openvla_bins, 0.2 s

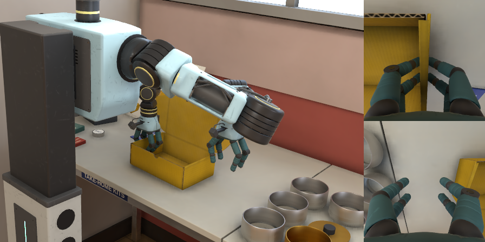R 136 121 1447, -6 94 34, -74 -27 61, 58, tips 19 -37 131, 19 37 131, -19 37 131, -19 -37 131. L -124 103 1728, -5 94 34, -75 -27 61, 3, tips 19 11 128, 19 -9 128, -19 -9 128, -19 11 128. Base. Camera 1520, 6 -94 -35

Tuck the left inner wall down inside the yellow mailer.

128 128 128 128 128 128 133 128 128 128 128 128 128 128 128 128 128 128 128 128 128 128 128 128 128 0 128 137 131 128 115 134 128 114 134 128 145 137 128 128 128
